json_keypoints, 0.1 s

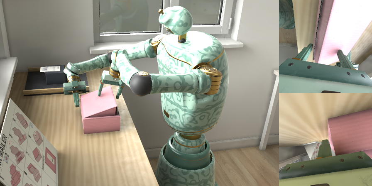R 599 -122 52, 6 85 -53, -100 8 1, 0. L 451 -65 111, 23 -17 -96, 96 -11 25, 83. Base. Camera 827 1313 839, -33 -83 -45, -94 35 4
{"right": {"points": [591.4, -223.4, 115.4, 609.0, -122.4, 52.1, 589.0, -120.8, 52.3]}, "left": {"points": [424.0, -45.3, 226.4, 500.7, -71.0, 123.9, 401.5, -59.8, 98.6]}, "base": [0.0, 0.0, 0.000]}

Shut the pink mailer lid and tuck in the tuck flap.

{"right": {"points": [591.5, -223.7, 115.3, 609.1, -122.7, 52.0, 589.2, -121.1, 52.2]}, "left": {"points": [429.5, -52.6, 222.4, 495.4, -71.0, 111.2, 394.4, -59.5, 96.9]}, "base": [-0.1, 0.0, 0.000]}
